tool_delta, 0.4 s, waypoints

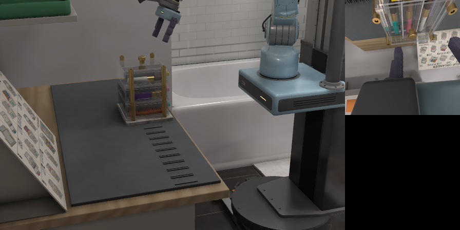R -57 393 1604, -40 89 -20, 42 -2 -91, 72. Base. Camera 665, 0 39 92, 100 1 0

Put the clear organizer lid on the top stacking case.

R569487444501500500500 B500500500
